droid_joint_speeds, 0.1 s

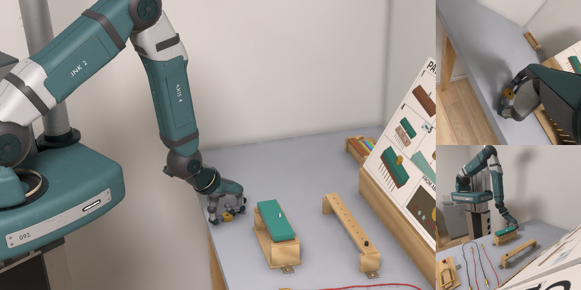R joints -84 54 120 -31 0, 99 482 -2, 0 0 -100, 11 99 0, 11, tips 17 27 106, 18 64 107, 6 44 73. Torso joints 751. Base. Camera 1064 -379 837, -67 59 -44, 68 73 -6

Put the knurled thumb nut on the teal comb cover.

[0.00, 0.00, 0.00, 0.00, 0.00, 1.00, 0.011, 0.019, -0.011, 0.010, -0.018, -0.010, 0.000, 0.001, -0.017, 0.000, 0.000, 0.000, 0.00]
